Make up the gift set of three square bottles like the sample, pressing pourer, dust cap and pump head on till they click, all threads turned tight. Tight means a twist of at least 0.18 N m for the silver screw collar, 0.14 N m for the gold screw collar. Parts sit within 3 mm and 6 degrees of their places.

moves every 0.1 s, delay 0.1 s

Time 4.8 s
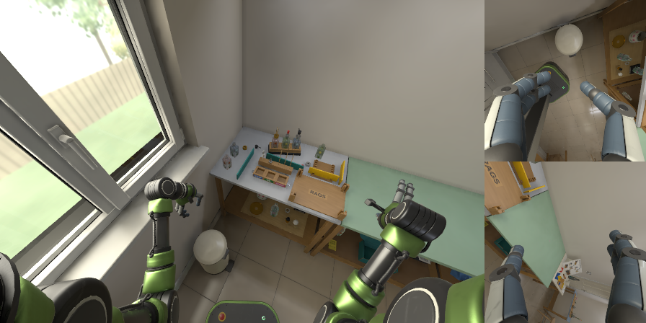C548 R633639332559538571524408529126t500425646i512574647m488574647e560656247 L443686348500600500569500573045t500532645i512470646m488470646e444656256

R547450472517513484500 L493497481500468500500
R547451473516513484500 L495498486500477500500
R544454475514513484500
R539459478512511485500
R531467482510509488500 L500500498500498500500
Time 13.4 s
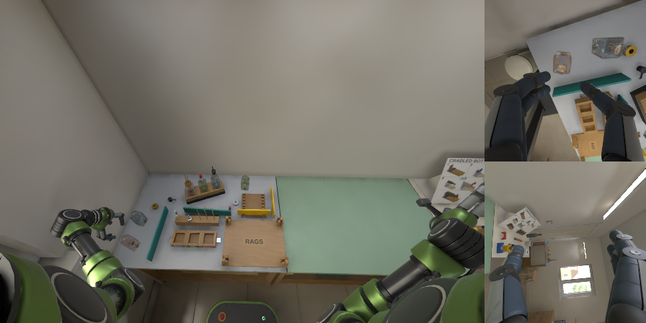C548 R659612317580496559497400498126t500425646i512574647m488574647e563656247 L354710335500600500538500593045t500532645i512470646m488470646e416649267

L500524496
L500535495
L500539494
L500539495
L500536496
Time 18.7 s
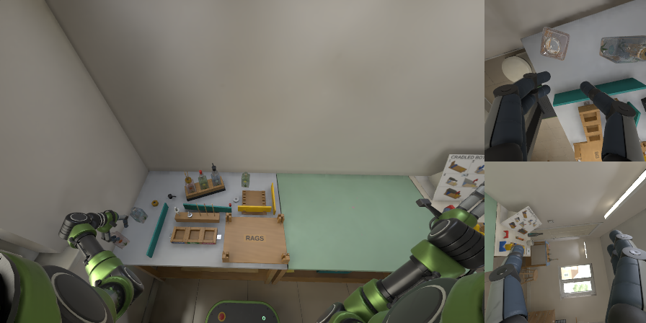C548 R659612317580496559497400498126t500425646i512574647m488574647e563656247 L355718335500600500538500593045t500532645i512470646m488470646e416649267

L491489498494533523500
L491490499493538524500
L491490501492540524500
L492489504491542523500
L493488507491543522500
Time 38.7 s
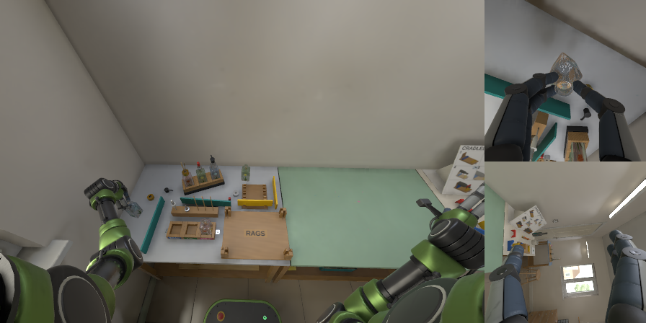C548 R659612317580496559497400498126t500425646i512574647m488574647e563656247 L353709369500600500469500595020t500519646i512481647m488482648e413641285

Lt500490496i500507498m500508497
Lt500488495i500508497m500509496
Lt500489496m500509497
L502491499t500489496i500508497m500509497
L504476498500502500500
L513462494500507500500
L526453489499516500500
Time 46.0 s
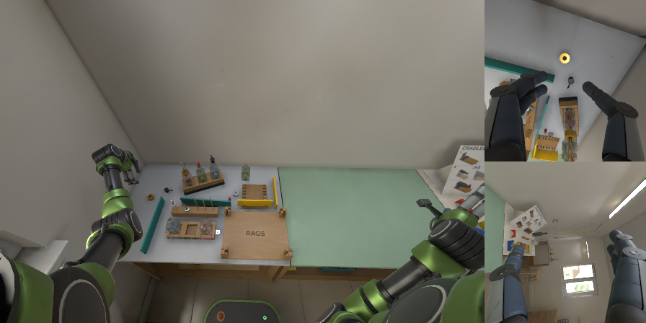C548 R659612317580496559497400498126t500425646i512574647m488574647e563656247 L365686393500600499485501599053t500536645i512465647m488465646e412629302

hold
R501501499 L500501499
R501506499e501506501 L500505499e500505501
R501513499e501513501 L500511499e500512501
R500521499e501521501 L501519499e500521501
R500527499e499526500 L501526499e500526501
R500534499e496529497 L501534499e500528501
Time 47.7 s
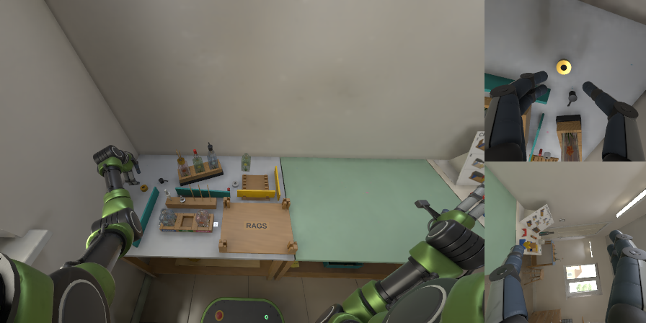C548 R659614317580496559497400498126t500425646i512574647m488574647e562656246 L365688394500600500485500599053t500536645i512465647m488465646e411629302

R501529499e501529501 L500528499e500529501
R501528499e501529501 L501527499e500529501
R501524499e504529503 L501523499e500529501
R500518498e505524504 L501517499e500524501
hold
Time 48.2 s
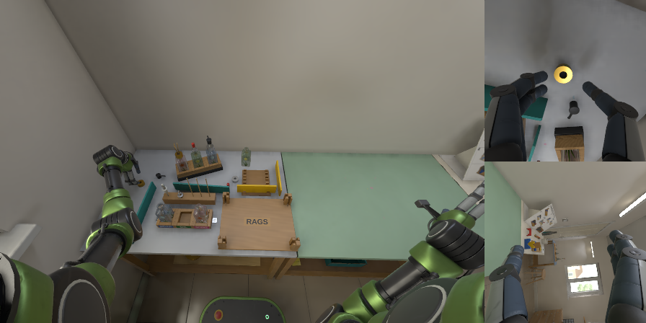C548 R659614317580496559497400498126t500425646i512574647m488574647e562657246 L365688394500600500485500599053t500536645i512465647m488465646e411630302

hold
R501501499
hold
hold
hold
L500509498
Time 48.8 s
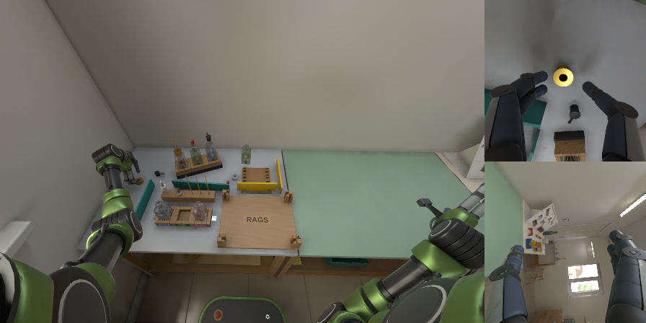C548 R659612317580496559497400498126t500425646i512574647m488574647e563656247 L365686394500600500485500599053t500536645i512465647m488465646e412629302

L500517497501499501500
L500523497
L500522497
L501516498500500500500
hold
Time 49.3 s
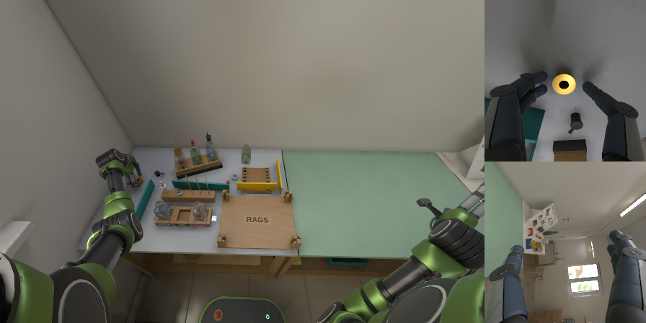C548 R659612317580496559497400498126t500425646i512574647m488574647e563656247 L365692393500600500485500599053t500536645i512465647m488465646e412630301

hold
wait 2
Lt500496500i500504500m500504500
Lt500495500i500505500m500505500
Lt500495500i500505500m500505500
Lt500495500i500505500m500505500
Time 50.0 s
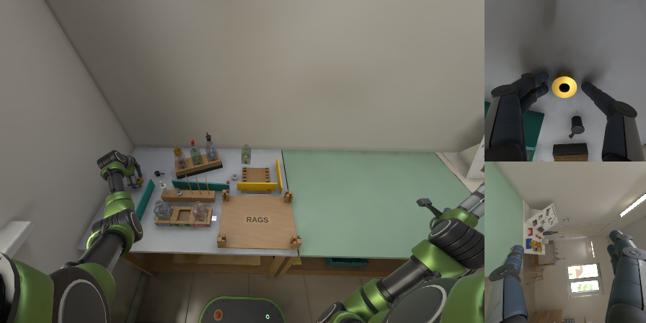C548 R659612317580496559497400498126t500425646i512574647m488574647e563656247 L365694393500600500485500599048t500533645i512468647m488467647e412630301

Lt500495500i500505500m500505500
Lt500495500i500505500m500505500
Lt500495500i500505500m500505500
Lt500495500i500505500m500505500
Lt500495500i500505500m500505500
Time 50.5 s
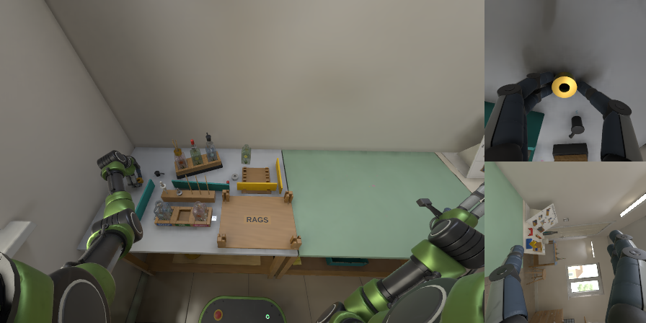C548 R659612317580496559497400498126t500425646i512574647m488574647e563656247 L365694393500600500485500599034t500526645i512475647m488475647e412630301

Lt500499500i500505500m500505500
Lt500497499i500502499m500502499
L500500499t500493497i500504498m500504498
Lt500488496i500507498m500507498
Li500508498m500508498
L500498499
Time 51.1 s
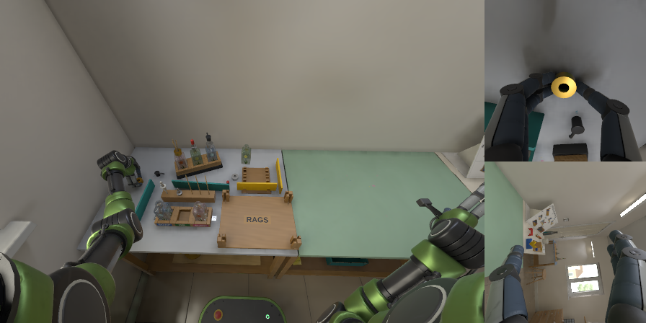C548 R659612317580496559497400498126t500425646i512574647m488574647e563656247 L365694393500600500485500599028t500522645i512477646m488477646e412630301

L500495499
L500492499
L500492499
hold
hold
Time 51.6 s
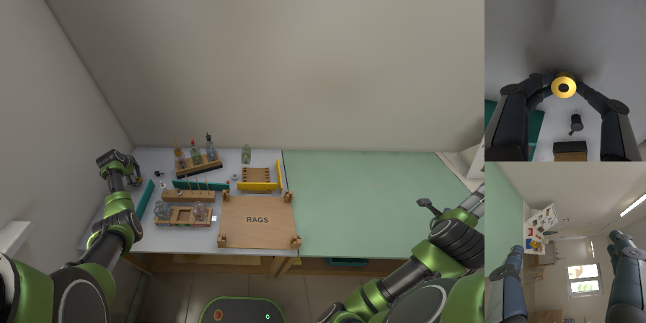C548 R659612317580496559497400498126t500425646i512574647m488574647e563656247 L365693393500600500485500599028t500522645i512477646m488477646e412630301

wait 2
R500499499 L501498499
R500496499e500496500 L501495499e500495501
R500491498e500491500 L501490499e500490501
R500485498e500484500 L500484499e500483501
R501479498e500479500 L500478499e500477501
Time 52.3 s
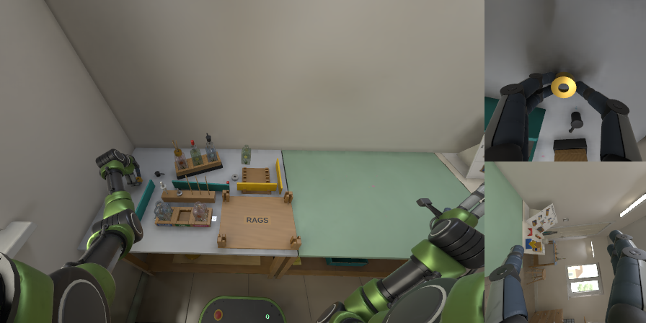C548 R659612317580496559497400498126t500425646i512574647m488574647e563657247 L365692393500600500485500599028t500522645i512477646m488477646e412630301

R501474499e501474501 L500473499e500473501
R501468499e503471502 L500467499e500471501
R500465499e504470503 L500464499e500470501
R500465499e504470503 L501464499e500470501
R500468499e502470502 L501467499e500470501
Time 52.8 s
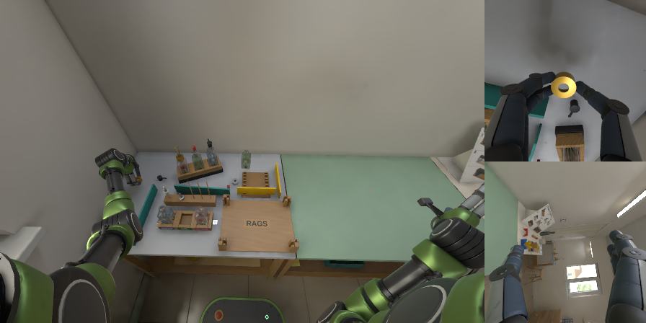C548 R659611317580496559497400498126t500425646i512574647m488574647e564657247 L365691393500600500485500599028t500522645i512477646m488477646e412631301

R501470499e501471501 L501469499e500470501
R501472499e500471500 L500471499e500470501
R501471499e500471500 L500471499e500470501
R500470499e500471500 L500470499e500470501
R500471498e500471500 L500470499e500470501
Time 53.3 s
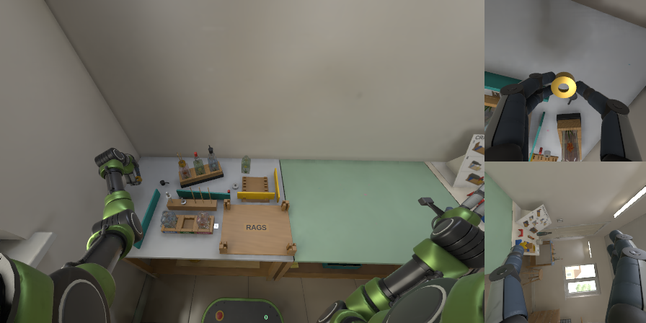C548 R659610317580496559497400498126t500425646i512574647m488574647e564657248 L365691393500600500485500599028t500522645i512477646m488477646e412631301

R500472498e500471500 L501470499e500470501
R501471498e500471500 L501470499e500470501
R501471499e500471500 L501470499e500469501
R501470499e501470501 L500470499e500469501
R500471499e500471500 L500471499e500469501
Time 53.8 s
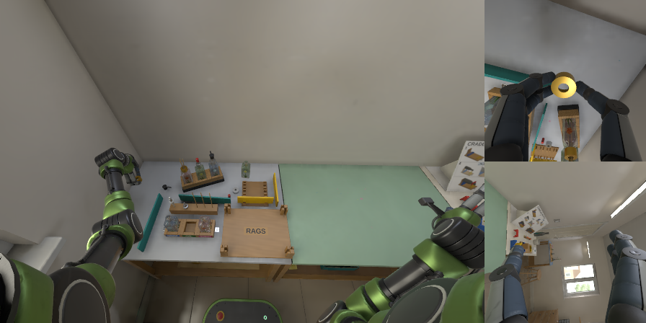C548 R659610317580496559497400498126t500425646i512574647m488574647e564657248 L365691393500600500485500599028t500522645i512477646m488477646e412631301

R500471499e500471500 L500470499e500470501
R500472499e499471500 L500471499e500470501
R500471499e500471500 L500470499e500470501
R501471498e500471500 L501470499e500470501
R501470498e501471501 L501469499e500470501
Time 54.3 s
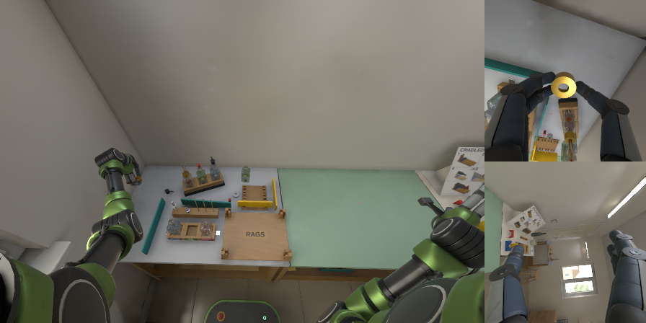C548 R659611317580496559497400498126t500425646i512574647m488574647e564657248 L365691393500600500485500599028t500522645i512477646m488477646e412631301

R501471498e500471500 L501470499e500470501
R500471499e500471500 L500470499e500470501
R500471499e500471500 L500470499e500470501
R500471499e500471500 L500470499t500491498e500470501
R501471499e500471500 L500470499e500470501
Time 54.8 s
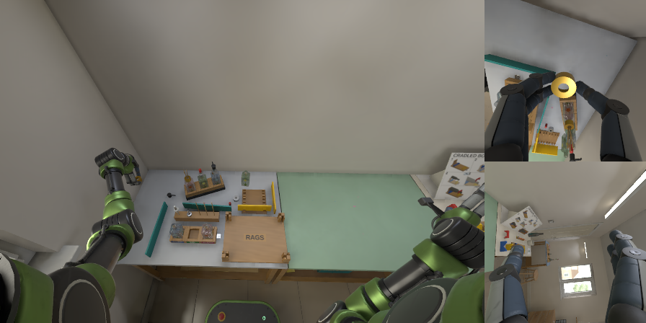C548 R659610317580496559497400498126t500425646i512574647m488574647e564656248 L365691393500600500485500599028t500522645i512477646m488477646e412630301

R501473498e499471499 L501472499e500470501
R501477498e496472498 L501475498e500470501
R500482498e496476497 L501481498e500474501
R500488499e497483498 L500487499e500482501
R500493499 L500493499
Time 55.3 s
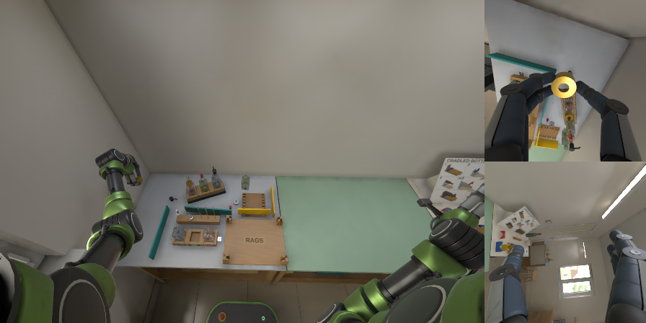C548 R659612317580496559497400498126t500425646i512574647m488574647e563657247 L365692393500600500485500599028t500522645i512477646m488477646e412631301

hold
hold
hold
hold
hold
hold
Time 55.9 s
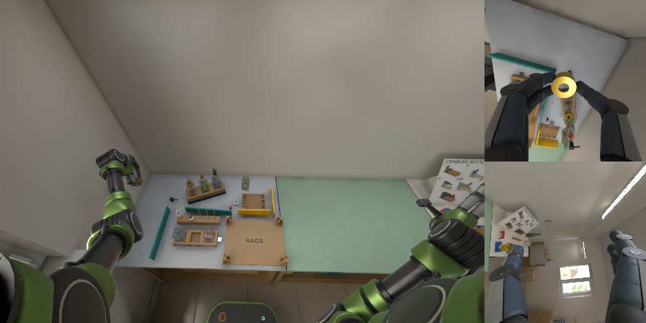C548 R659612317580496559497400498126t500425646i512574647m488574647e563656247 L365693393500600500485500599028t500522645i512477646m488477646e412630301

L512497492500502500500
L525496485500504500500
L542500476500507500500
L553505470500509500500
L560510466499510500500
L562514464499510500500
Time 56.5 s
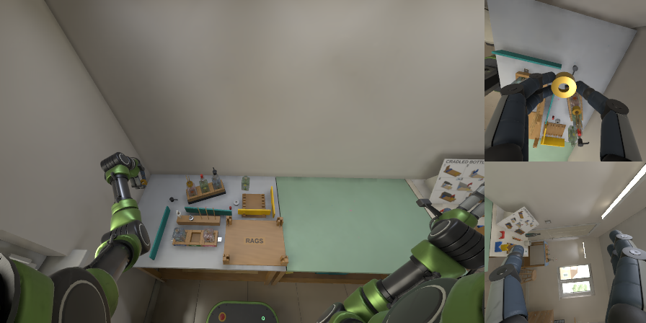C548 R659612317580496559497400498126t500425646i512574647m488574647e563656247 L375693387500600500490500600028t500522645i512477646m488477646e419638294

L562516464499510500500
L561518465499510500500
L561519465499510499500
L561520465499510499500
L560521465499510499500
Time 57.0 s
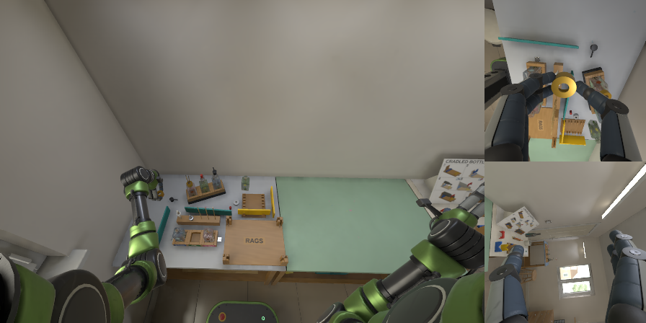C548 R659612317580496559497400498126t500425646i512574647m488574647e563656247 L398699375499600499504501600028t500522645i512477646m488477646e432650278

L560521465500510500500
L560522465500510500500
L560522465500510500500
L560523466499510499500
L559524466499510499500
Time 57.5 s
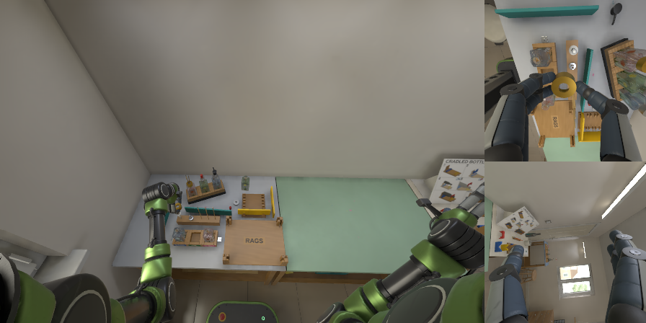C548 R658612317580496559497400498126t500425646i512574647m488574647e563656247 L420707363499600499516501599028t500522645i512477646m488477646e441655261

L559526466499510499500
L558526467499510500500
L553526469500509500500
L547525472500508500500
L537523478500506499500
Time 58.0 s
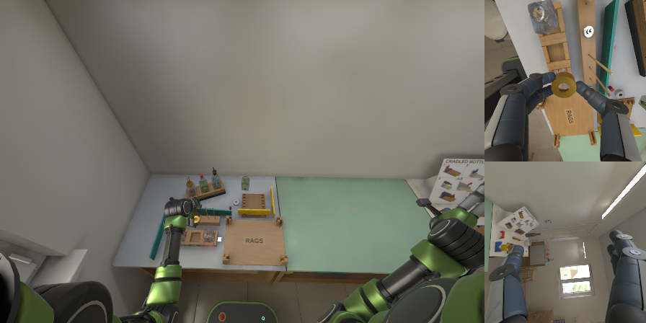C548 R658612317580496559497400498126t500425646i512574647m488574647e563656247 L445718349498600498530503595028t500522645i512477646m488477646e445657247

L526520484500505499500
L515514490
hold
hold
hold
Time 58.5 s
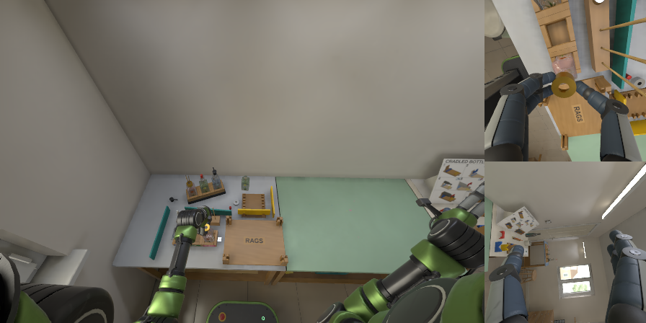C548 R658612318580496559497400498126t500425646i512574647m488574647e563656247 L455725343498600498536503593028t500522645i512477646m488477646e445657243

hold
L498506500501500499500
L497513501
L497518501502500499500
L498517500
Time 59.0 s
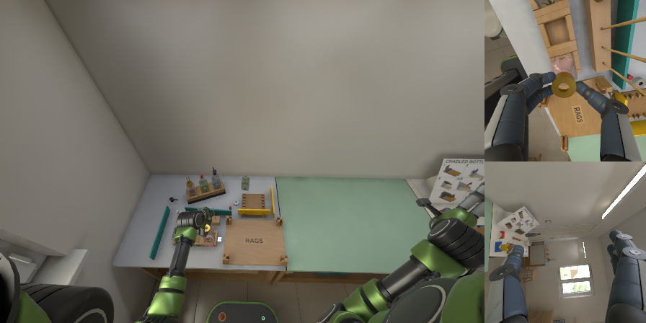C548 R658612318580496559497400498126t500425646i512574647m488574647e563656247 L455727343499600498536502593028t500522645i512477646m488477646e445657243

L498512499
hold
hold
hold
R499499499 L499502499
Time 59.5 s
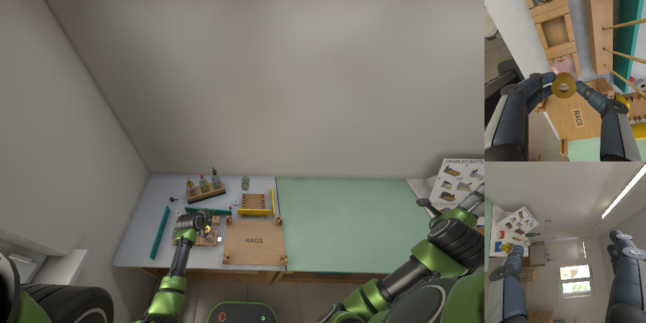C548 R658612318580496559497400498126t500425646i512574647m488574647e562656248 L455731344500600500536500593028t500522645i512478646m488477646e445657243

hold
L499502499500502500500
L499502499500513500500
L499502499500527500500
L499502498500544500500
L499502498500556500500
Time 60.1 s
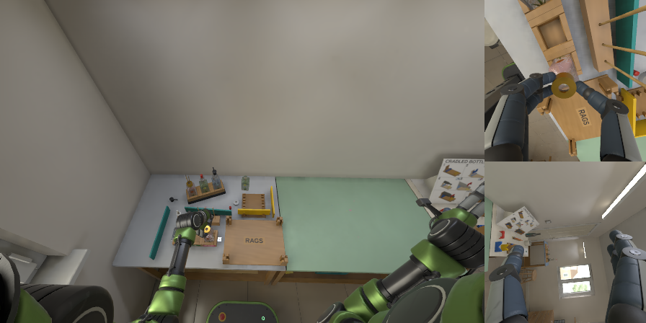C548 R658612318580496559497400498126t500425646i512574647m488574647e562656248 L455731344499600500546501589027t500522645i512478646m488477646e445657244

L500502498500564499500
L500502498500568499500
L500502498500569499500
L499502498500569499500
L499502498500569499500
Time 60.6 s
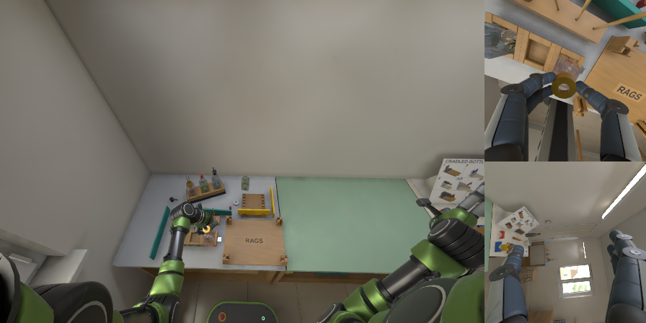C548 R658612318580496559497400498126t500425646i512574647m488574647e562656248 L455731344498600500598501520027t500522645i512478646m488477646e444656254

L499502498499569499500
L499502498499567499500
L499502498499564499500
L498502498499557499500
L498502498499547500500
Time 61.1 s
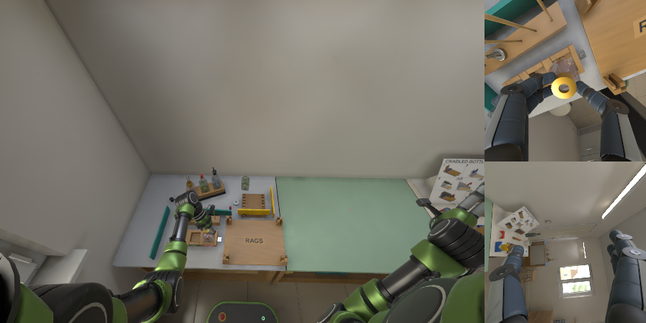C548 R658612318580496559497400498126t500425646i512574647m488574647e562656247 L455731343500600502578501437027t500522645i512478646m488478646e444654269

L498502498499532500500
hold
hold
hold
hold
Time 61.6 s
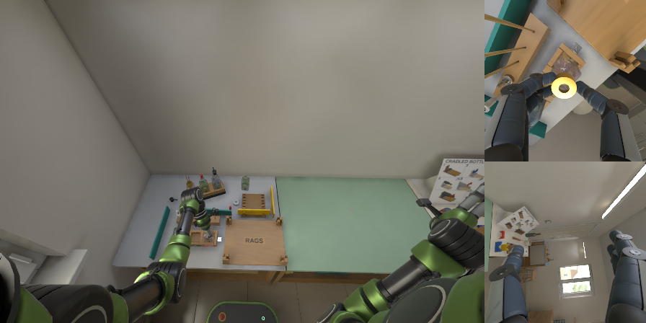C548 R658612317580496559497400498126t500425646i512574647m488574647e562656247 L455731343501600501552500414027t500522645i512478646m488478646e445652274

hold
Lt500493498i500506498m500506498
Lt500498499i500502499m500502499
Lt500501500i500499500m500499500
Lt500502500i500497500m500497500
Lt500503500i500496500m500496500
Lt500504500i500496500m500495500
Lt500507500i500494500m500494500
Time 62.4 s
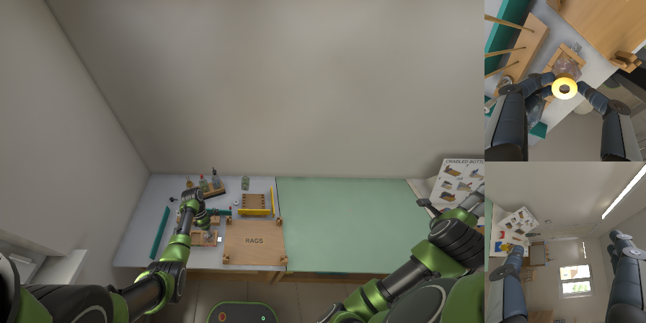C548 R658612317580496559497400498126t500425646i512574647m488574647e563656247 L455732343501600501551500414033t500526645i512476646m488475646e445652274

hold
Lt500503500
hold
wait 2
L500499499500498501500
L500499499502486502500
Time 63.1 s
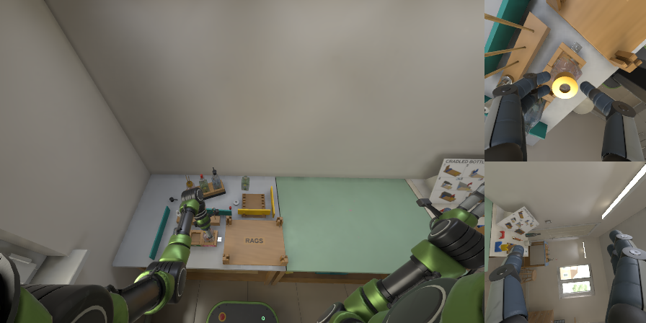C548 R658612317580496559497400498126t500425646i512574647m488574647e563656247 L455732342501600501551500414045t500532645i512470646m488469646e445652274

L501499499505470505500
L501499499507453507500
L502499499507441509500
L502498500505434509500
L502498500503431508500
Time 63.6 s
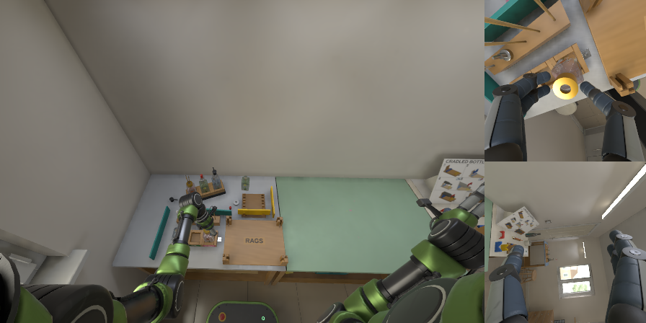C548 R658612317580496559497400498126t500425646i512574647m488574647e563656247 L455732343492600505580509441045t500532645i512470646m488469646e445654266

L501498501502429507500
L501499501501429505500
L500499501500429504500
L500499501500429502500
L499499501500430501500
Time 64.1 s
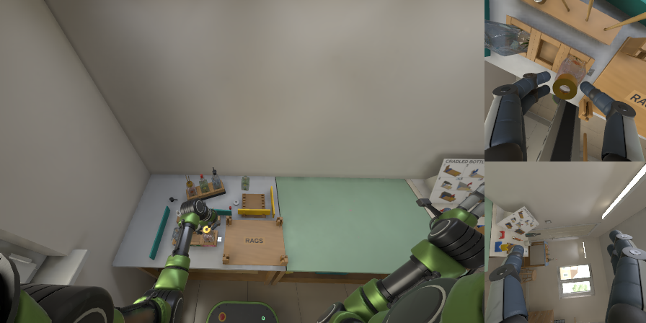C548 R658612317580496559497400498126t500425646i512574647m488574647e563656247 L455731343481598493593520530045t500532645i512470646m488469646e445656257

L499499501500432500500
L499499501500439500500
L499500501501449500500
L500500501501466500500
L500500500
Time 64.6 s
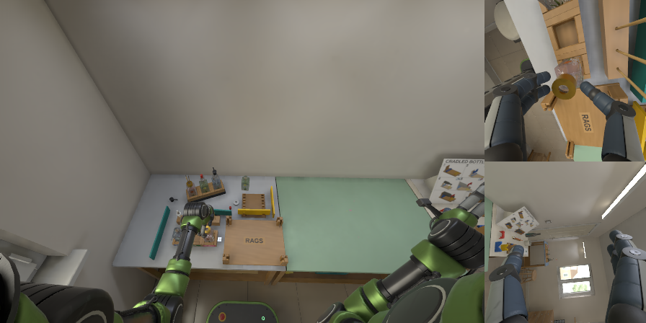C548 R658612317580496559497400498126t500425646i512574647m488574647e563656247 L454731344493598480532521592045t500532645i512470646m488469646e446656254

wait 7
L499500499
hold
hold
L499499499t500495500i500504500m500504500
hold
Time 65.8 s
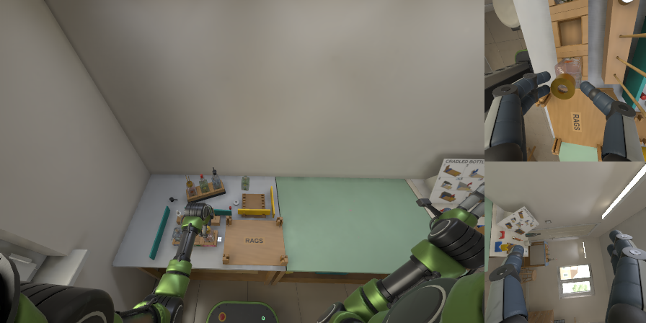C548 R658612317580496559497400498126t500425646i512574647m488574647e563656247 L454731344495598479523521595045t500532645i512470646m488469646e446656254

L499499499t500495500
Lt500495500i500504500m500504500
Lt500495500
Lt500495500i500504500m500504500
Lt500501500i500504501m500499501
